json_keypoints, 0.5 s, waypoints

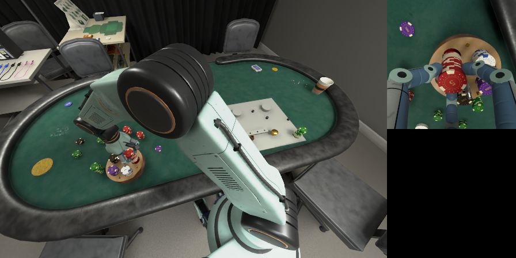R 389 342 913, -2 -2 -100, -29 96 -1, 33, tips 0 -23 146, 21 13 146, -22 13 146. Base. Camera 39 180 1477, 51 -25 -83, -44 -90 0
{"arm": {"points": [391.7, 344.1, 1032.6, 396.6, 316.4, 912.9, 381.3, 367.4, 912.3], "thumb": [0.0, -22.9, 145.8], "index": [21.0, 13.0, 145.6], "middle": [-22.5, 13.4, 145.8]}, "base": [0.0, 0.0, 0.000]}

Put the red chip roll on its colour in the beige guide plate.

{"arm": {"points": [387.6, 339.8, 1018.6, 393.0, 321.0, 898.6, 383.1, 359.3, 898.7], "thumb": [0.0, 6.1, 128.9], "index": [-15.6, -7.9, 117.8], "middle": [14.4, -10.5, 116.8]}, "base": [-0.4, 0.4, 0.000]}
